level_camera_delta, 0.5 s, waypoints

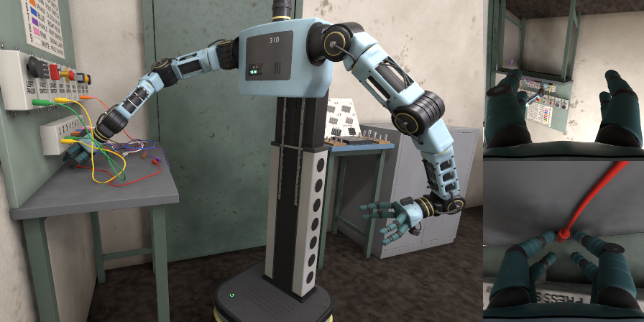R -613 254 986, -74 67 -1, 1 -1 -100, 23, tips 18 -19 131, 19 20 131, -19 19 131, -19 -19 131. L 416 378 777, -92 39 3, 2 12 -99, 112, tips 19 66 131, 19 -66 131, -19 -66 131, -19 66 131. Base. Camera 1101, 1 24 97, 100 -2 0

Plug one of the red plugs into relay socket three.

R499507500500500500477t500523489i500467484m500468485r500532485 L499499500500500500500t500500500r500500500 B500500500
